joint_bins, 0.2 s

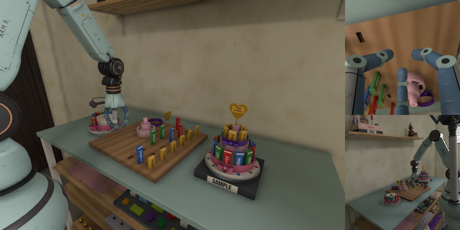R joints -5 16 125 1 35 -42, 381 37 982, -1 2 -100, 70 72 1, 34, tips 0 -25 147, 21 13 147, -21 13 147. Torso joints 311. Base. Camera -73 -555 1286, 79 51 -34, 55 -84 0

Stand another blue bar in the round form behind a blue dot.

160 123 136 131 126 40 61 128 128 128 128 128 128 128 128 128 128 128 128 128
